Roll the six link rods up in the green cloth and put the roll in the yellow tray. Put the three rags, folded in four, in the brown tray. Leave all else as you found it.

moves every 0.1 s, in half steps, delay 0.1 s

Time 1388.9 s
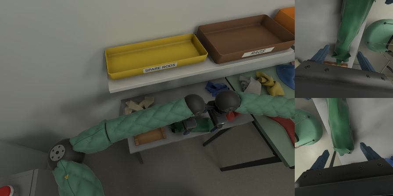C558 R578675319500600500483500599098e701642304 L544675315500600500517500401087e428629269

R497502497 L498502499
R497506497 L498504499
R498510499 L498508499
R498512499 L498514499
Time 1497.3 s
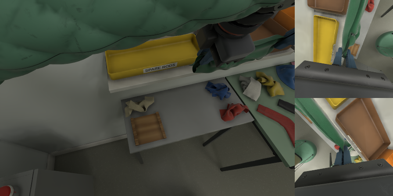C558 R589563331486592536522467592002e719534292 L536563319499593537523536410013e417525259

R486476507 L485476508
R484478510 L484478510
R482482511 L482482511
R478484513 L480486511
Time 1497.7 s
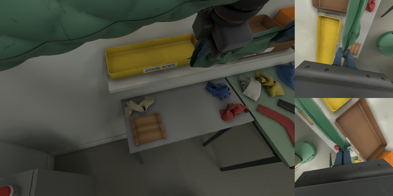C558 R587559333486592536522467592002e716532295 L533559321499593537523536410013e416523258

R474488515 L475490513
R466490515 L468492515
R462492517 L462492517
R455492519503498500500 L455492519
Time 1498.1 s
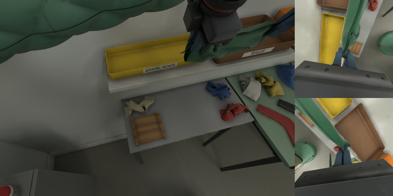C558 R581558337486592536522467592002e709532300 L528558325499593537523536410013e413523255

R450494521e454498532 L452494519
R448494521 L449494519
R448494521 L448492521
R446494522 L445494521500498500500
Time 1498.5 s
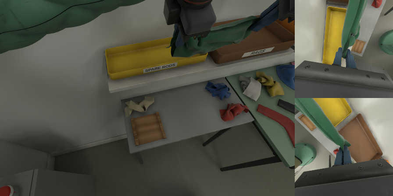C558 R571557342486592537521467592002e700531306 L518557330499593537523536410013e408523249

R445492524500498500500 L446494522
R448494524 L448494521
R450496521 L452494519
R453496520 L455494519503498500500
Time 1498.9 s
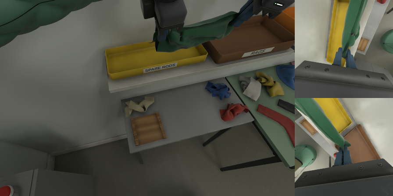C558 R561557346486592536521467592002e691531310 L508557334499593536524536410013e405524245

R457496519 L459496517
R460496518502498501500 L460498516e492502488
R462498517e456500517 L463500515
R463502518 L462502517500498500500
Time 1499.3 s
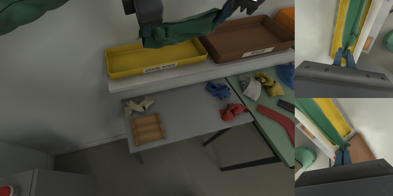C558 R551557352485592536520467592002e680531315 L497557339499593537525536410013e401524239

R462502520 L462502517
R463510518 L463508515
R464506517500498500500 L466506515
R468506515 L470506514
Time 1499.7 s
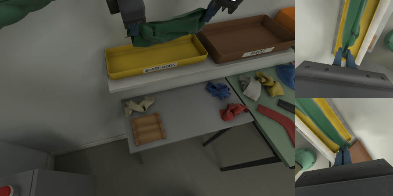C558 R542558356485592536520467592002e672531318 L489558343499593537525536410013e399525236

R473506513 L474506512500498500500
R478504510 L479504509
R483502507502498501500 L485502505
R493500502 L493498502
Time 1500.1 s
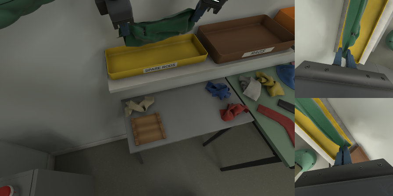C558 R537560359485592536519467593002e668532319 L484560346499593537526536410013e398526235

L500496500
hold
hold
hold
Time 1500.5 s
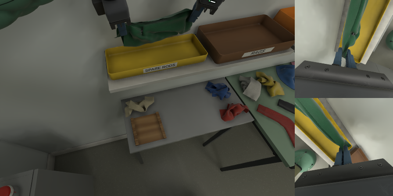C558 R535560359485592536518467593002e667532319 L483560346499593537526536410013e397526234

hold
R504496498 L504498498
L507496498
hold
hold
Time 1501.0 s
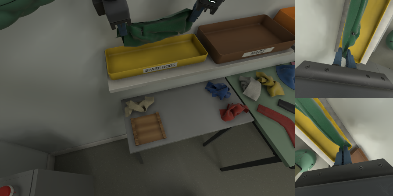C558 R535560359485592536518467593002e667532319 L483561346499593537526536410013e398526235

R504498498
hold
L503498497
R501500498 L501500498
R499504502 L499504502
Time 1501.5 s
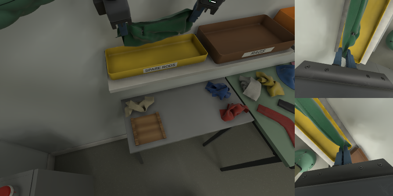C558 R536561360485592536518467593002e667532319 L483561346499593537526536410013e398526235

R497508503498500499500 L496506505499500502500
R496510505 L495510506497500500500
R495512506497500500500 L495512506
R492512506 L495512503
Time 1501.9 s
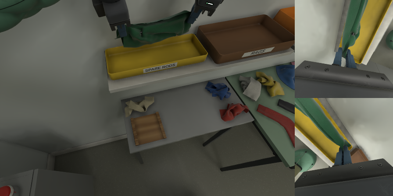C558 R535562360485592535518467593002e666533320 L482563347498593536526535410013e398527235

R493512505 L495512503498500499500
R495512503500500500500 L495512503
R499512502498500499500 L497512503497500500500
R500512500497500500500 L499512502
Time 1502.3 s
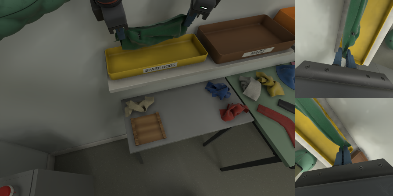C558 R533566362485593534518469593002e664535320 L480566349499594535526534410013e398529235

R503514500497500500500 L503514500497500500500
R503514500 L504514498
R503514497498500499500 L504512498
R503514497e490508502 L503512497498500499500
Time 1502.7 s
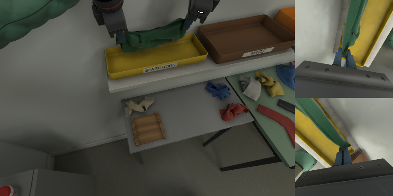C558 R532569363485593532518470594002e663537320 L480570349499594533526532409013e398530235

R503512497497500500500 L503512497
R503512497497500500500 L503512497497500500500
R503512497497500500500 L503510497497500500500
R504512498 L505512497
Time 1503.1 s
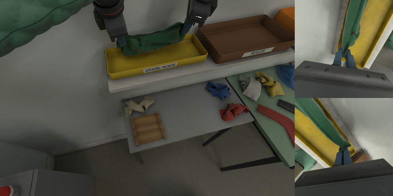C558 R532573362486594531518472594002e663538320 L479573349500595532526531409013e398532235

R505512497498500499500 L504512495498500499500
R504512495498500499500 L504510495497500500500e508506512
R504510493497500500500 L502510494497500500500e508504512
R504510493497500500500 L505510491
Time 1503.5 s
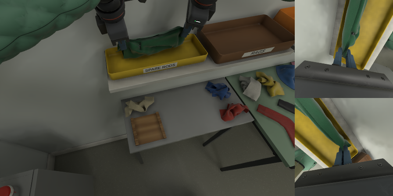C558 R532576362487595529518473595002e663539320 L480576349500595530527529408013e398533236

R505510488 L505512488498500499500
R505510488498500499500 L505508488498500499500
R505508488 L504508490497500500500
R504508490497500500500 L505508491497500500500
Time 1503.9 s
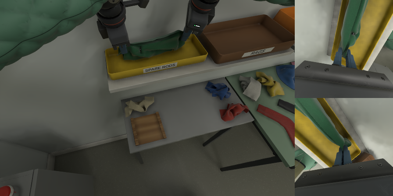C558 R533579360487595528518475595002e663541320 L480579347501596529527528408013e398534235

R505506491 L505506491
R504504493 L505504491
R504502493
hold
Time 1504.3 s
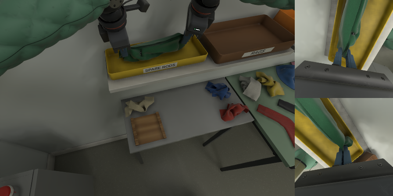C558 R533581359487595527518476595002e664542320 L480581346500596528527527407013e398535234

hold
R503496500
hold
hold
